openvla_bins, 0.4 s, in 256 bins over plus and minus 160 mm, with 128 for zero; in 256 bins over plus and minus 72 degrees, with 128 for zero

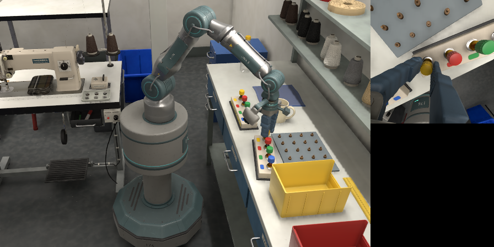R 340 43 1626, 0 83 56, -68 41 -61, 24. Camera 1025, 0 -83 -56

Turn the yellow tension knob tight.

127 127 129 128 139 136 41
